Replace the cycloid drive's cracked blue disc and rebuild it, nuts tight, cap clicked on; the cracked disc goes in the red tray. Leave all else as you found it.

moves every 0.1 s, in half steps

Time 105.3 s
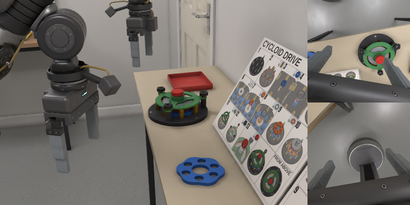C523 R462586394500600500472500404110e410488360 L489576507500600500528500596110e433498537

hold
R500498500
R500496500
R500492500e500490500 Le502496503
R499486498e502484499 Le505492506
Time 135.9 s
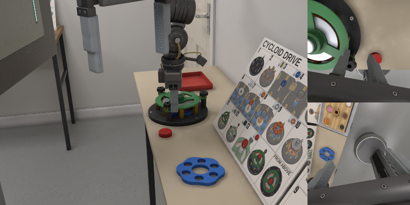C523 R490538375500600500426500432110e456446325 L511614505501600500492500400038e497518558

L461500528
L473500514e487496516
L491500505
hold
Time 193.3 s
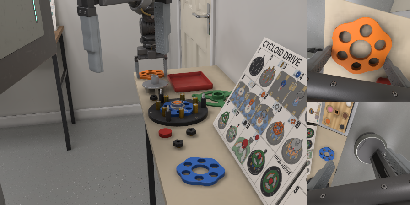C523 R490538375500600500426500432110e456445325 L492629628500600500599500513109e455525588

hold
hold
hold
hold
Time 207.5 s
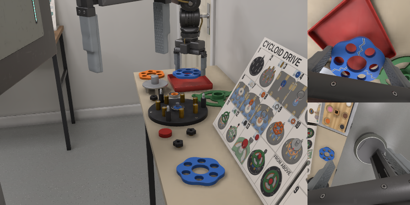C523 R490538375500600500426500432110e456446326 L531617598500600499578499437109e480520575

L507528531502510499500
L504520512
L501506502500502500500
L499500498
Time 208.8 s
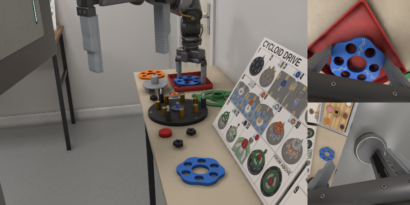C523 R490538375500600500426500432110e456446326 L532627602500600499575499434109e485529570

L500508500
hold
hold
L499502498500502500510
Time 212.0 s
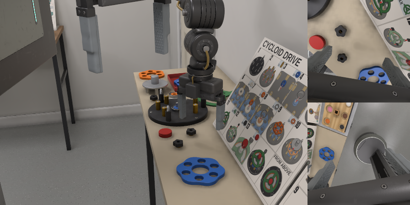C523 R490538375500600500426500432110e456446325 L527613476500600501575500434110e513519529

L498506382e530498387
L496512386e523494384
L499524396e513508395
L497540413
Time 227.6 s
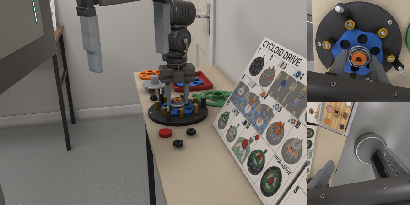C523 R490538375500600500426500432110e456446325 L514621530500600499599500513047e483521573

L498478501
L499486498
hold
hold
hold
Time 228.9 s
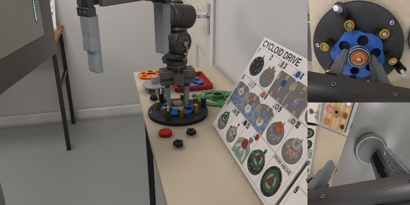C523 R490538375500600500426500432110e456446325 L514623530500600499599500513047e483521572

hold
hold
L498500501501500502514
hold
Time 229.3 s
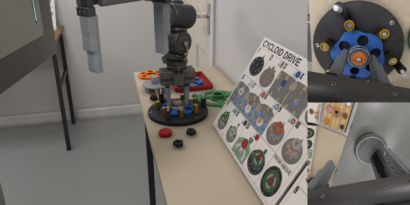C523 R490538375500600500426500432110e456446325 L514623530500600500599500513047e484521572

hold
hold
L502496499
L502480499
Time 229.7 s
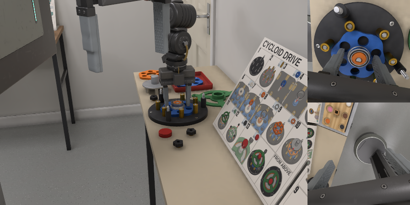C523 R490538375500600500426500432110e456446325 L514623530500600500599500513061e484521572

L500460503500500500540
L495446519500500500540
L490442539500500500536
L481456569
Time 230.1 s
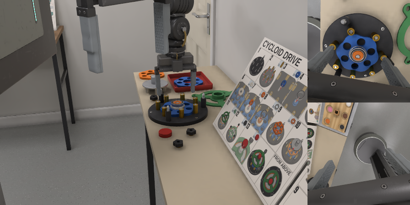C523 R490538375500600500426500432110e456446325 L513611536500600500599500513110e479517576

L475478594
L474496608500500500500
L472506609
L472510609
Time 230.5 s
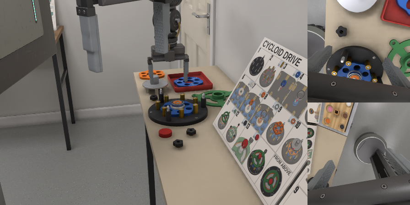C523 R490538375500600500426500432110e456446325 L507611558500600500599500513110e462516586

L472510606
L472508609
L472508612
L472508609
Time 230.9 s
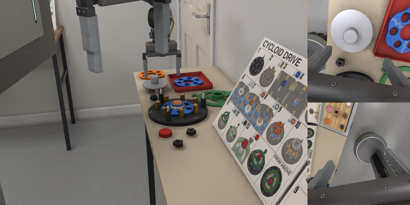C523 R490538375500600500426500432110e456446325 L502613582500600499599500513110e450517590

L471510608
L472508609
L472508609
L474510608
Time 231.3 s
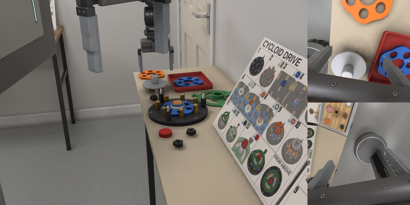C523 R490538375500600500426500432110e456446325 L496615605500600499599500513110e444517592

L472514606
L475522600
L479532589
L486538560
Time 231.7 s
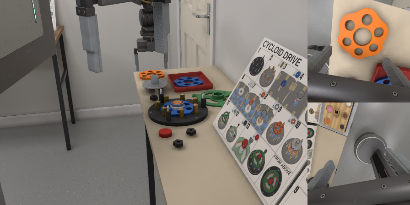C523 R490538375500600500426500432110e456446325 L492620625500600499599500513110e449520590

L492540532
L497526510502502499500
hold
hold
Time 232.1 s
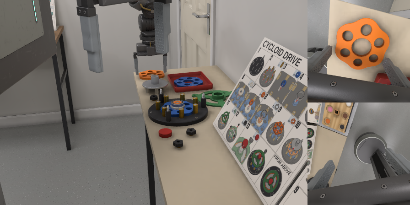C523 R490538375500600500426500432110e456446325 L491625627500600500599500512110e452523589

L502500499
hold
L502502499500500503500
L503502500499498508500
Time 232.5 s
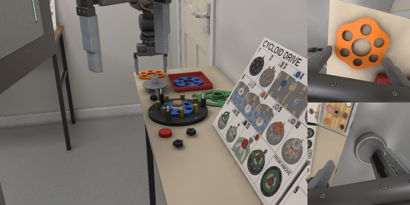C523 R490538375500600500426500432110e456446325 L491625627499600500599501512110e453523589

L508502501499498511500
L507504499499500508500
L502508499
L498510501
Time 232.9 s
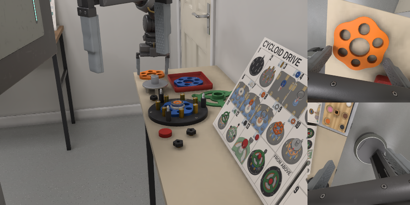C523 R490538375500600500426500432110e456446325 L492626627494600499599506513110e460526586

L500508500
L497506500
L496502498
L496502498500500497500
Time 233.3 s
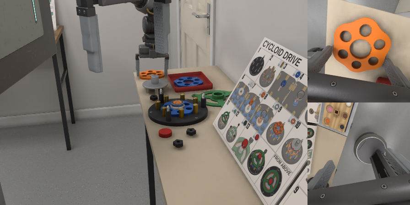C523 R490538375500600500426500432110e456446325 L492627627494600499599506513110e460527586

L499502498501500494500
L497502500501500492500
L497504500501500492500
L500506500501500494500
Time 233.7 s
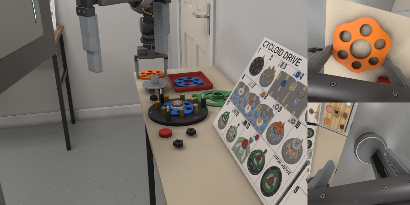C523 R490538375500600500426500432110e456446325 L491628627500600500599500513110e455525588

L503508500
hold
hold
hold
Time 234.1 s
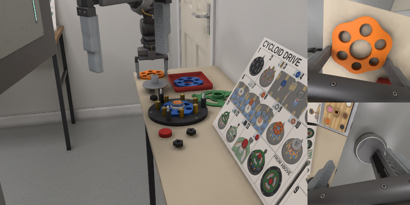C523 R490538375500600500426500432110e456446325 L492629627500600500599500513110e455526588

hold
L498500501500500500460
L500500500500500500460
L500500500500500500460
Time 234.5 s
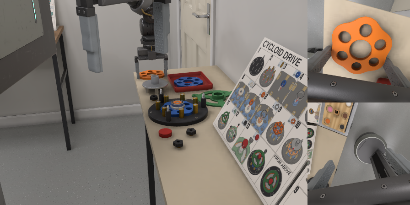C523 R490538375500600500426500432110e456446325 L492629627500600500599500513109e455526588

hold
L500492500
L499480498
L501460492
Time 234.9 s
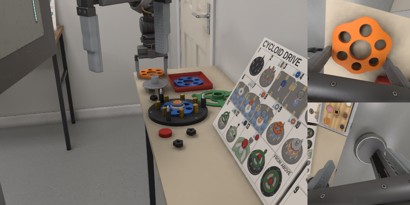C523 R490538375500600500426500432110e456446325 L492626627500600500599500513109e454525588

L505438481
L510430458
L515436429
L520452407
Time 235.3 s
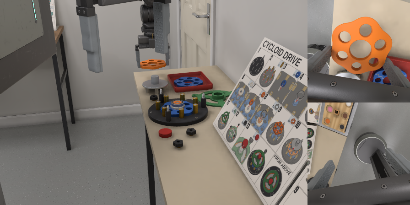C523 R490538375500600500426500432110e456446325 L494613616500600500599500513109e446518591

L526472398
L526486392
L527490389
L527490389
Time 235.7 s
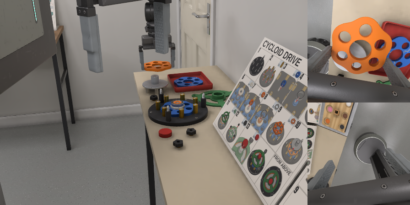C523 R490538375500600500426500432110e456446325 L499610594500600500599500513109e443517592

L528490388
Re498500501 L527490389e539494492
L527490389
L528488391
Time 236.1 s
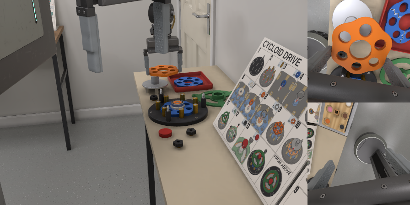C523 R490538375500600500426500432110e456446326 L504608573500600500599499513109e451516590

L525490390
L527490389
L527490389
L526494392e580494462
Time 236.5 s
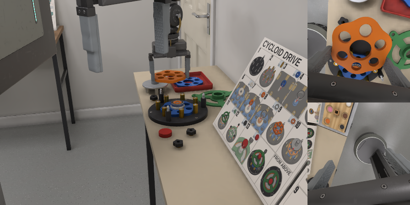C523 R490538375500600500426500432110e456446325 L510606547500600500599500513109e465516585

L528500391e586494454
L524516402
L518538419
L512548447
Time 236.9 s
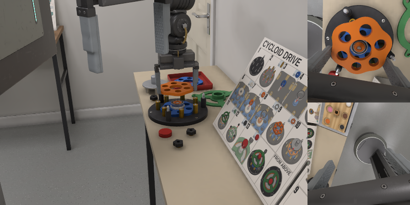C523 R490538375500600500426500432110e456446325 L514611528500600500599500513109e481517574

L506546475
L502534493
hold
L498502501
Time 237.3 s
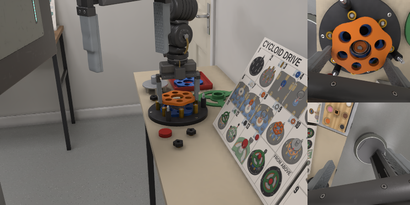C523 R490538375500600500426500432110e456446325 L515617526500600500599500513109e484521571

hold
hold
L500508500
L500516500500502500500
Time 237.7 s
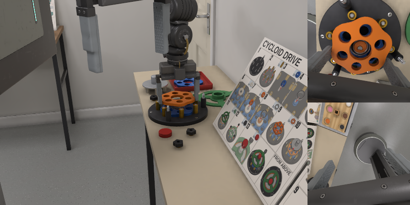C523 R490538375500600500426500432110e456446325 L514618526500600500599500513109e484521571

L500518500
L499516498
L499514498
L500510500
